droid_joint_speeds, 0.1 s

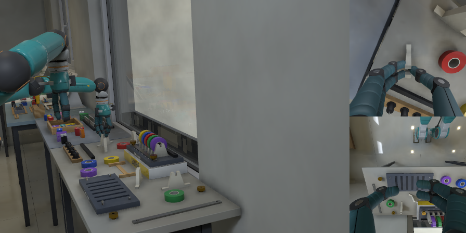R joints 153 97 -90 128 124 -99 -26, 357 -256 263, 0 0 -100, 0 100 0, 31, tips 0 -25 130, 12 24 131, -12 24 131. L joints 110 68 -83 55 -80 85 -53, 646 402 56, -1 1 -100, 44 -90 -1, 6, tips 0 13 145, 12 -11 147, -12 -10 146. Torso joints 347. Base. Camera 153 -1519 487, 40 90 -18, 91 -42 -6

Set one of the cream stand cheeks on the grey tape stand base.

[0.00, 0.00, 0.00, 0.00, 0.00, 0.00, 0.00, 0.75, 0.000, 0.000, 0.000, 0.000, 0.000, 0.000, 0.000, 0.000, 0.000, 0.08, 0.15, 0.02, 0.21, 0.00, 0.09, 0.09, 1.00, 0.000, 0.000, 0.000, 0.000, 0.000, 0.000, 0.000, 0.000, 0.000, 0.000, 0.000, 0.000, 0.00]
